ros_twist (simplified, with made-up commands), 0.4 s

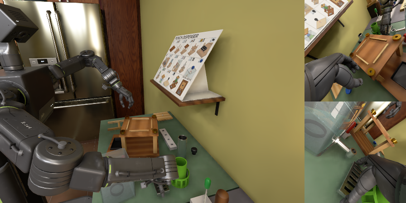R 552 -304 18, 10 2 -99, -1 100 2, 81, tips 13 -18 99, 17 96 101, 3 98 101, -11 98 98, -24 95 80. L 493 99 208, 0 0 -100, -87 50 0, 23, tips 13 -22 105, 20 -57 105, 5 -57 105, -9 -34 56, -18 -32 50. Base. Camera 412 -735 549, 26 90 -36, 96 -29 -2

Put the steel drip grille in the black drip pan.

right_twist: {linear: {x: -0.002, y: -0.001, z: -0.003}, angular: {x: 0.00, y: 0.00, z: 0.00}}
right_gripper: {position: 0.081}
right_thumb: {thumb_x: 0.000, thumb_y: 0.014, thumb_z: 0.007}
right_index: {index_x: 0.000, index_y: -0.026, index_z: 0.012}
right_middle: {middle_x: 0.000, middle_y: -0.013, middle_z: 0.006}
right_ring: {ring_x: 0.000, ring_y: -0.012, ring_z: 0.006}
right_little: {little_x: 0.000, little_y: -0.010, little_z: 0.007}
left_twist: {linear: {x: 0.001, y: 0.000, z: 0.000}, angular: {x: 0.00, y: 0.00, z: 0.00}}
left_gripper: {position: 0.023}
left_thumb: {thumb_x: 0.000, thumb_y: 0.000, thumb_z: 0.000}
left_index: {index_x: 0.000, index_y: 0.000, index_z: 0.000}
left_middle: {middle_x: 0.000, middle_y: 0.000, middle_z: 0.000}
left_ring: {ring_x: 0.000, ring_y: 0.000, ring_z: 0.000}
left_little: {little_x: 0.000, little_y: 0.000, little_z: 0.000}
cmd_vel: {linear: {x: 0.000, y: 0.000}, angular: {z: 0.000}}
